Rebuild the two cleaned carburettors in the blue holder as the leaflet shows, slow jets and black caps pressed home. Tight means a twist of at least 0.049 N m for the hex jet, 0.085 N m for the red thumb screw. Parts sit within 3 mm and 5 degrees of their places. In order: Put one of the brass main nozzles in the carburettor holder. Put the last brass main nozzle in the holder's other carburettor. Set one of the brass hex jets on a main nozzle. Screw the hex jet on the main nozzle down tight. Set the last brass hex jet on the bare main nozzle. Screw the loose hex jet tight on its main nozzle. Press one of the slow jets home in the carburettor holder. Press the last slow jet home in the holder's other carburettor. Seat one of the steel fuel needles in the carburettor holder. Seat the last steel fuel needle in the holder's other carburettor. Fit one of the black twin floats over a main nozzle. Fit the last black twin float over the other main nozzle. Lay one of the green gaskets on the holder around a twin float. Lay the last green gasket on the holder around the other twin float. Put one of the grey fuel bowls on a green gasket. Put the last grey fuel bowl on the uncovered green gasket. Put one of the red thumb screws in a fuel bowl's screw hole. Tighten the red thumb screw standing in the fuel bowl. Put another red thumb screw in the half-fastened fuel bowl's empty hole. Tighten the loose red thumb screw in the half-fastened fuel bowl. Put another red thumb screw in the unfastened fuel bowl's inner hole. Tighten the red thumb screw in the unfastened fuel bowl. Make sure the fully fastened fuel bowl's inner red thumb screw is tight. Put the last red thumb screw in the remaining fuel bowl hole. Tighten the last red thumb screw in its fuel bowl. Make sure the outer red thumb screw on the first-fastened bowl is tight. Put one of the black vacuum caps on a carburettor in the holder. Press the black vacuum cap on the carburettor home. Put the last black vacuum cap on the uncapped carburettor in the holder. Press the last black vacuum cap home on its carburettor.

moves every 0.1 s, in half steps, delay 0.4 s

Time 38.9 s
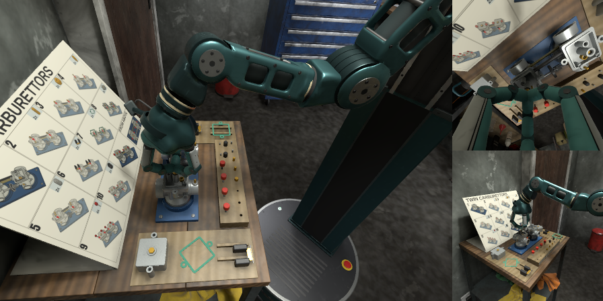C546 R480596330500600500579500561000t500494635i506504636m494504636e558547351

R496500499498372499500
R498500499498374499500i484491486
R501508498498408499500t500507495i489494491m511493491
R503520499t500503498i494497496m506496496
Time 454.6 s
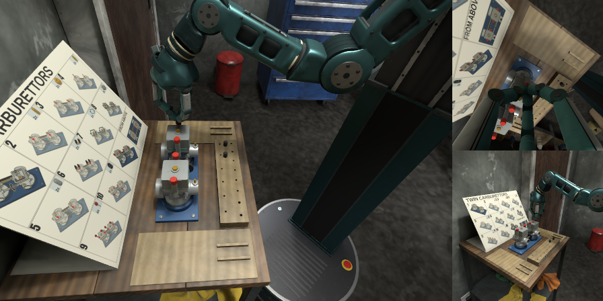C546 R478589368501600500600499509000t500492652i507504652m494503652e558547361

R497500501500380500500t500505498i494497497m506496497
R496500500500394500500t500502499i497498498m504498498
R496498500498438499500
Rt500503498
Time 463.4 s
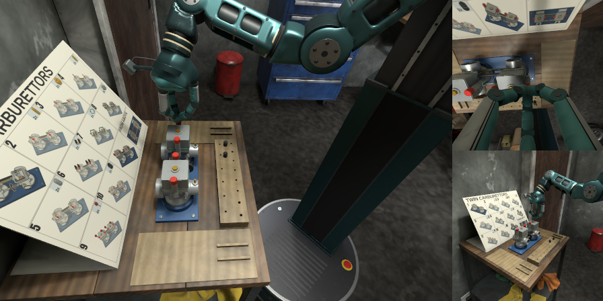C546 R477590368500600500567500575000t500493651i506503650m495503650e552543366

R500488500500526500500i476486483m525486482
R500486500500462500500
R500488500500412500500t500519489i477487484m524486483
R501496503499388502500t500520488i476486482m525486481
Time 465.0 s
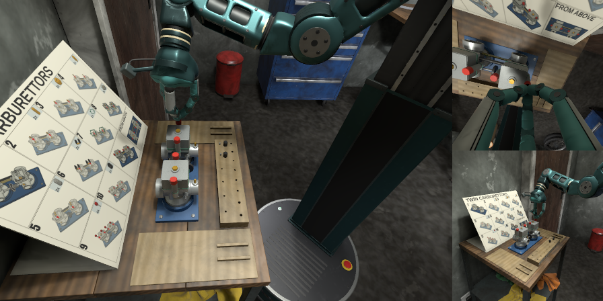C546 R478588368500600500517500599000t500492652i507504651m494504652e544537369

R500516500500442500500
R501532498500482500500
R501528498500542500500
R501520498500590500500t500506497i494496496m508496496
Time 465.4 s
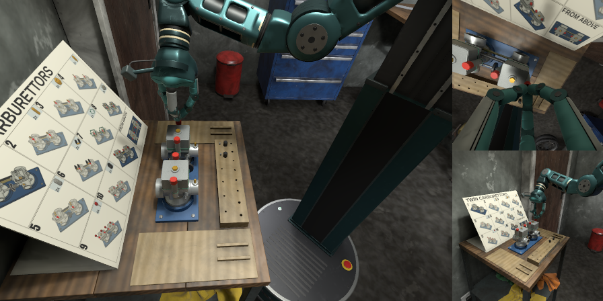C546 R478588368500600500492500600000t500491652i507504652m494504652e540534370

R500518500499616497500t500507497i492495496m509495496
R500518500499622497500t500508496i491495495m510494495
R500518500499624497500t500509496i490494494m512493494
R501520498500622500500t500509496i488493494m513493493
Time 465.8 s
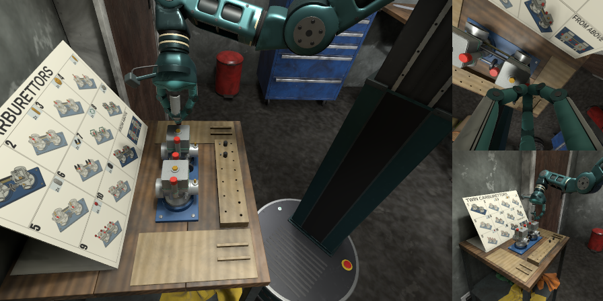C546 R478590368499600500510500599000t500492652i508504651m493504651e543536369

R501520498500622500500t500510495i487493493m514492492
R501520498500614500500i486492492m515491491
R498518499500576500500t500512494i485491491m517490490
R498518499500534500500i484491490
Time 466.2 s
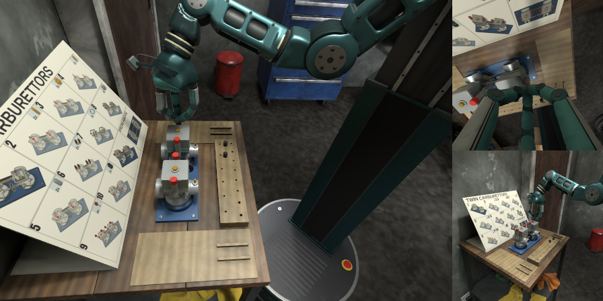C546 R478590368500600500581500559000t500493652i507504651m493504652e554545365

Rt500513493i483490489m519489489
Rt500514492i482490488m520489487
R498516499
R498504499t500509494i488493491m513492491
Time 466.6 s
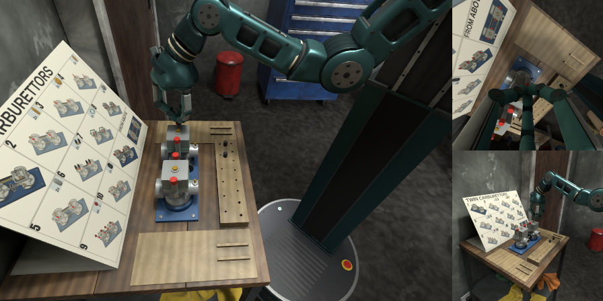C546 R478590368500600500600500510000t500493652i507504652m493504652e559547361

R498492499501494498500t500498498i499500497m501499497
R500490500500454500500t500491500i507504500m492504500
R499490502499412502500t500490501i509505501m490505501
R501498503498388499500m492505502
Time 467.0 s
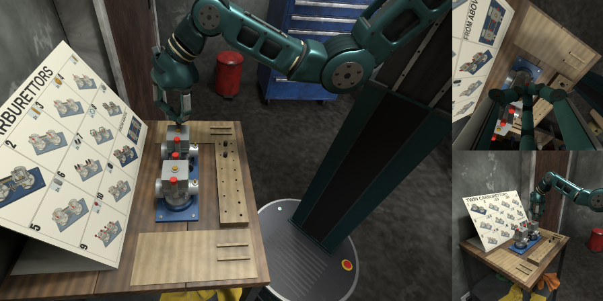C546 R478590368500600500600500509000t500492652i507504652m493504652e559548361

R499502502500382500500i504502501m496502501
R497504501499380502500
R498506499497380501500
R497506501498380499500
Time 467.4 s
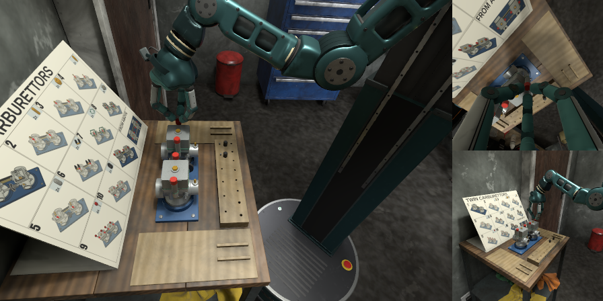C546 R478589368501600500583499556017t500483652i514508652m486508652e555545365

R498504499500388500500
R499502497500428500500
R501500498500470500500
hold
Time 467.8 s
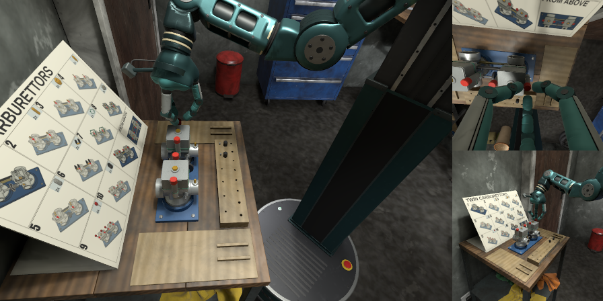C546 R478590368500600500513500599019t500482652i515509652m485509653e544537369

hold
hold
hold
hold
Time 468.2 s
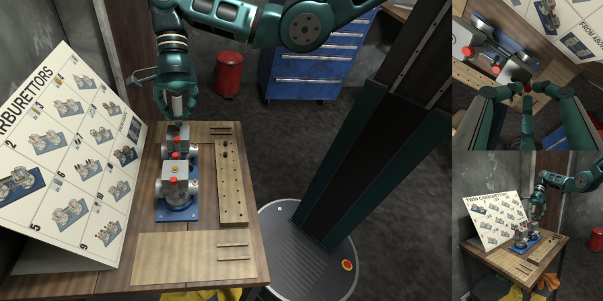C546 R478590367500600500481500598019t500482652i515509652m485509653e539532370

R500504500
R500508500
R499510502
R499508502
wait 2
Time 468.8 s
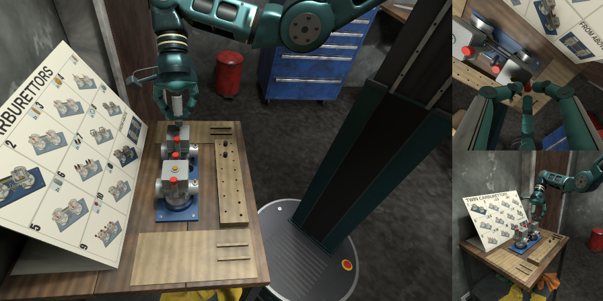C546 R478591368500600500481500598019t500482652i515509652m485509653e539532370

hold
Rt500505500i496498500m504497500
hold
Rt500505500i496498500m505497500
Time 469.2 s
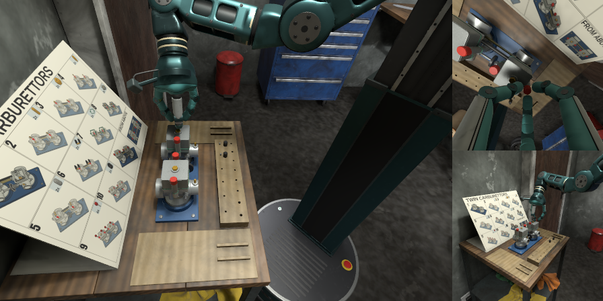C546 R477592368500600500481500598019t500482652i515509652m485509653e538532370

Rt500499500i496498500m505497500
Rt500501499i499500499m501499499
Rt500508496i491495495m509495494
Rt500516492i483490489m517490488
Rt500519490i478487485m522487485
R500500500500526500500
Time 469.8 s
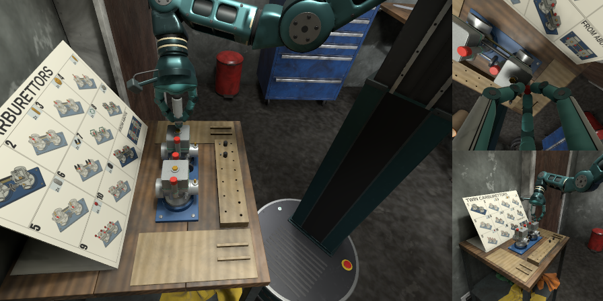C546 R477592368500600500481500598011t500485653i512507653m489506653e538532370

R500500500500570500500
R500500500500604500500i480488486
R500500500500618500500
R500500500500620500500
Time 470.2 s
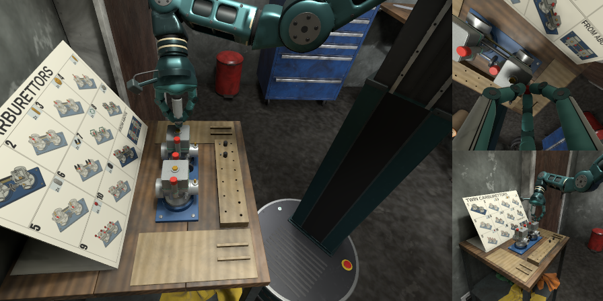C546 R477592368500600500487500599007t500487652i510506652m490506652e539533370

R500500500500620500500
R500500500502620501500
R500500500501620503500
R498500499501596503500
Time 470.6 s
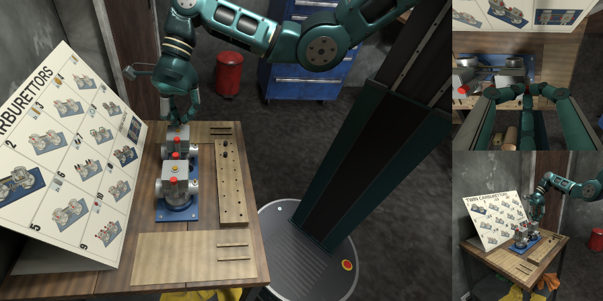C546 R478592368501600500559499581007t500487652i510506651m490506652e551543367

R498500499499552502500i482489487m520487485
hold
R497500501
hold
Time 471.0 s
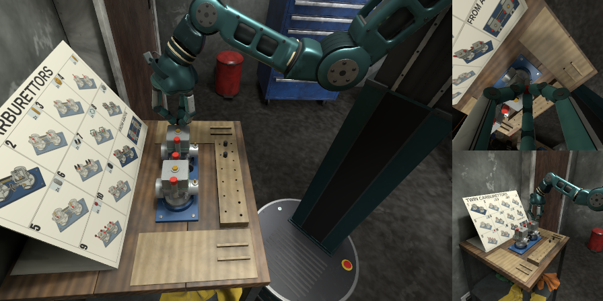C546 R478592368500600500599500516007t500487652i510506651m490506652e559548362

Rt500509495i490494494m511493493
Rt500499500i499500500m501500500
Ri501500500m499500500
Rt500498500i501501500m499500500
Rt500498500i502501499m499500499
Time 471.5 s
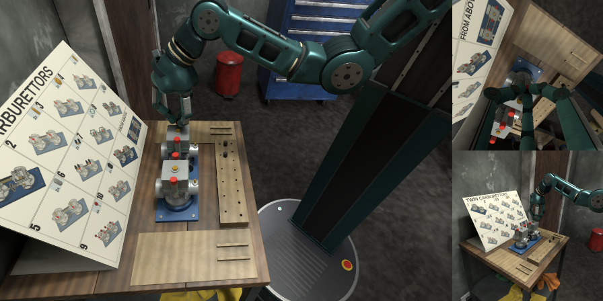C546 R478592368500600500600500509007t500487652i510506651m490506652e559548361

Rt500497500m499500499
Rt500498500i502501500
Ri501500500
R500500500500476500500
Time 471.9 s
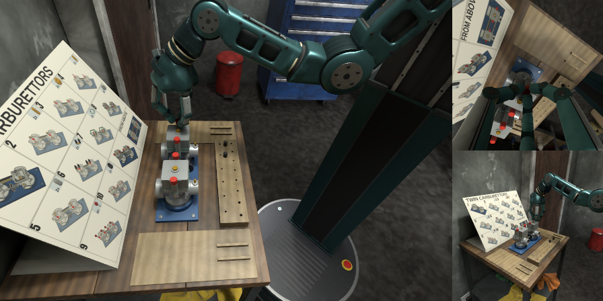C546 R477592368500600500600500508012t500485652i512507652m487507653e559548361

R502502501501430498500
R502500501501396498500m499501500
R500500500500382500500i501501501
R497500501499380502500
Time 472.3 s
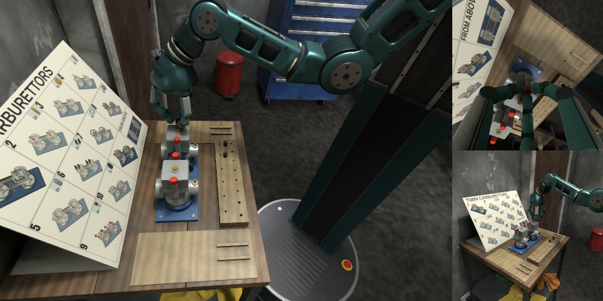C546 R477592368500600500600500510015t500483652i513508651m487508652e559548362

R497500501498380499500
R498500499498380499500
R498500499500382500500
R500500500500406500500m499500500
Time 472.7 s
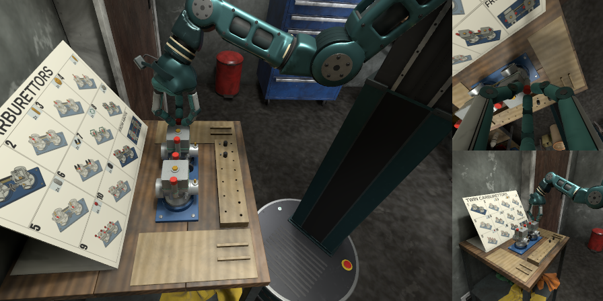C546 R478592368500600501569499572016t500483652i514508651m486508652e552543367

R501498498498450499500
Ri501501500
hold
hold
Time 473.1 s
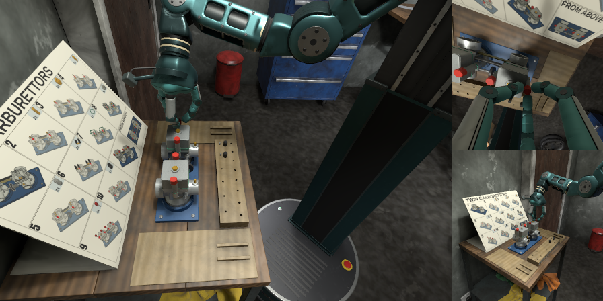C546 R477592368500600501494499600017t500483652i514508652m486508652e540533370

hold
Rt500502500i499499500m502499500
Rt500504500i497498500m503498500
Rt500504500
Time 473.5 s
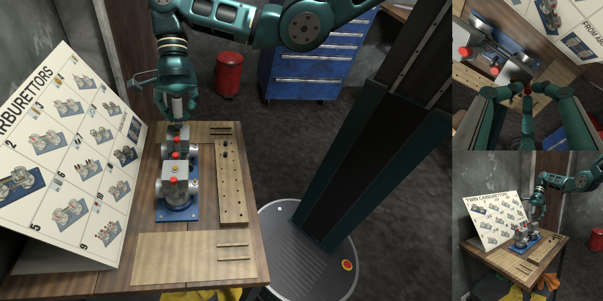C546 R477592367500600499481501598018t500483652i515508652m485509652e538532370

Rt500504500i497498500m504498500
Rt500499500i497498500m504498500
Rt500501500i501500500m501500500
Rt500507496i492495495m508495495
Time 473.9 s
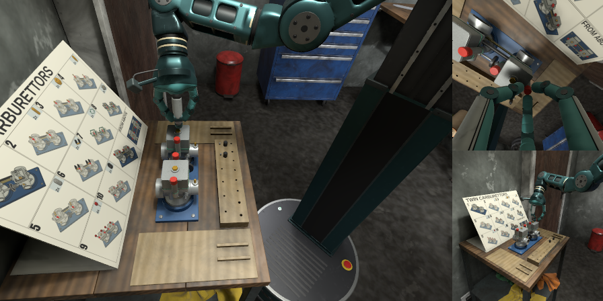C546 R477592368500600500481500598013t500485652i513508652m487508652e538532370

Rt500515493i484491490m516491489
R500502500500506500500t500518490i478488486m522488485
R500500500502534501500
R500500500502564501500i480489487
R500500500500582500500
R500500500500582500500
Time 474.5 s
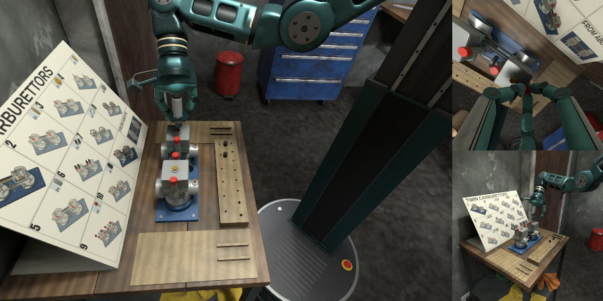C546 R477592368500600500481500598008t500488652i511506651m489506652e538532370

R500502500500554500500
R500504500500522500500t500514492i485492490m516491489
Rt500506497i490494494m511494493
R500510500500500500500t500507497i489494493m512493493
